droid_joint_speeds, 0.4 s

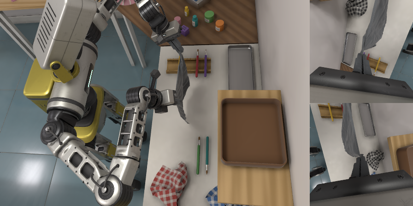R joints 100 39 -85 125 77 -73 -5, 418 -40 314, 44 34 -83, 89 -1 46, 1. L joints 102 66 -86 130 83 -78 -27, 419 200 315, 46 -17 -87, -88 0 -47, 2. Torso joints 444. Base. Camera 549 -502 1222, -20 44 -88, 98 10 -17

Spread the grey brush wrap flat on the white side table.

[-0.07, -0.15, -0.08, -0.64, 0.04, 0.18, -0.50, 1.00, -0.14, -0.31, -0.04, -0.65, -0.08, 0.17, -0.32, 0.96, 0.002, 0.000, 0.000, 0.000]
